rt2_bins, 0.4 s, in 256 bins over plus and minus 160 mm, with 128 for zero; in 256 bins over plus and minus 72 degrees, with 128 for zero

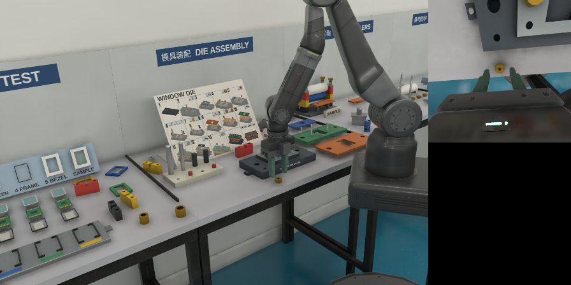R 399 60 42, 0 0 -100, -58 -82 0, 44. Base. Camera 127 1200 600, 38 -86 -35, -92 -38 -7

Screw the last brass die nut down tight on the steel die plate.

0 128 129 113 128 128 128 152 128 128 128
